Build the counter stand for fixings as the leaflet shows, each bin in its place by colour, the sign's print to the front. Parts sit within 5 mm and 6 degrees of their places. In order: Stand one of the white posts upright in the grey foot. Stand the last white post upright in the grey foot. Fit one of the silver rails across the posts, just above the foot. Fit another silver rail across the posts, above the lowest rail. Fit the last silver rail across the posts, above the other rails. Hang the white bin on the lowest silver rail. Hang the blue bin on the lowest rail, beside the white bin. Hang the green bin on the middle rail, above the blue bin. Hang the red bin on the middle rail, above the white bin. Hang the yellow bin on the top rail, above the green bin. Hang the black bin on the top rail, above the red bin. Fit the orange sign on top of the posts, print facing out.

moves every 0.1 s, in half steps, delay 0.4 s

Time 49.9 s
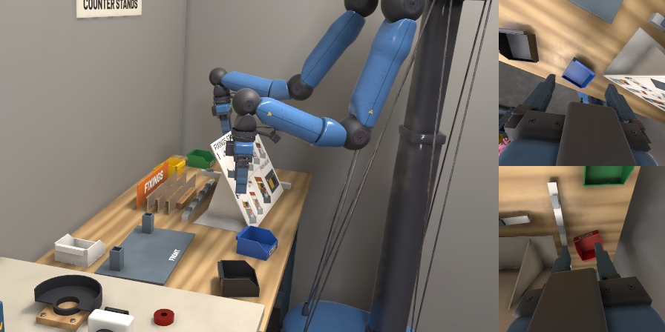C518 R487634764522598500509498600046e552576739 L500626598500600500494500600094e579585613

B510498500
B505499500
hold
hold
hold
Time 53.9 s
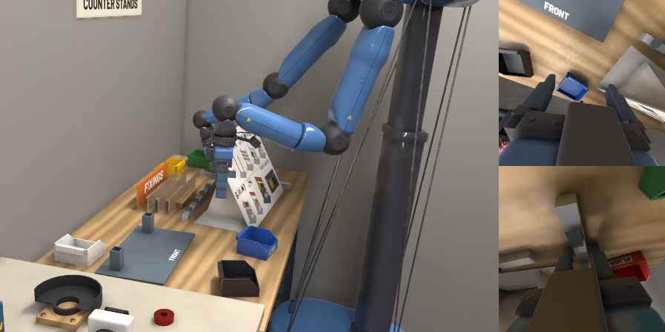C518 R486671750540591489525500597038e529577740 L489631601500600500494500600094e565591616

R500498500
R500492500
R500482500
R500468500
R500454500
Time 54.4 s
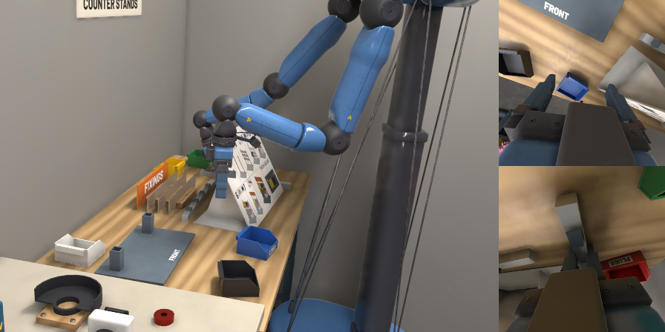C518 R486671750540591489525500597020e530577740 L489631601500600500494500600094e565591616

R502450498
R502456498
R502470500
hold
hold
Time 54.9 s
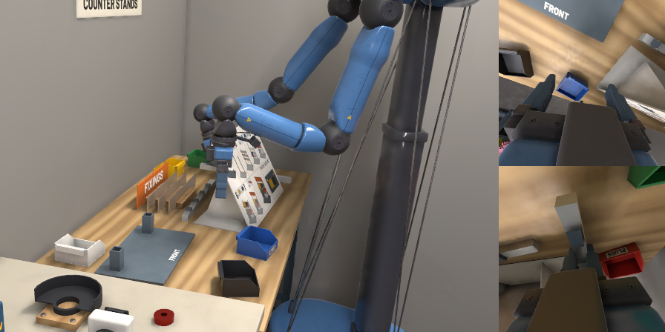C518 R486662750540591490525500597020e536581738 L489631601500600500494500600094e565591616

hold
hold
R478482502504500504500
R451464506507498513500
R426444501512496521500
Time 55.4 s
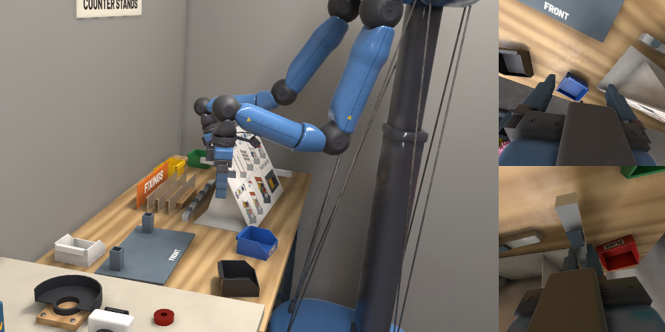C518 R486659750540591490525500597020e537582738 L489631601500600500494500600094e565591616

R410432494516494528500
R408426475519488532500
R416426452519484534500
R428426435519482536500
R439426426517482536500
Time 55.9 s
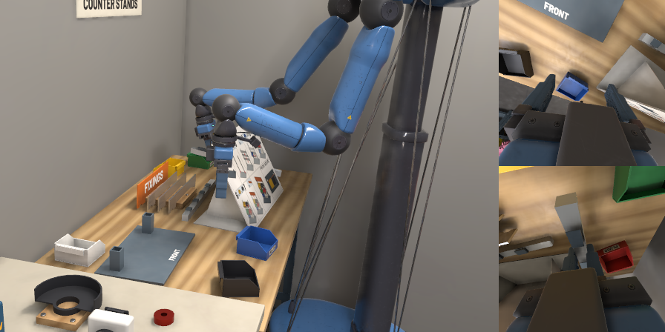C518 R473650750527596497523496597020e535581737 L489631601500600500494500600094e565591616

R447424419515484536500
R456424414513484535500
R462424412509486537500
R468422411507486537500
R476420407503486536500
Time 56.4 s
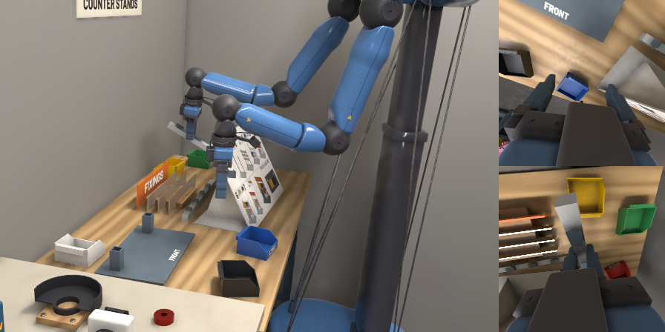C518 R452629734491598516511485598020e536582728 L489631601500600500494500600094e565591616

R485416406501488536500
R492414409497490536500
R498414409495488536500
R506412410493488535500
R514410413491490535500
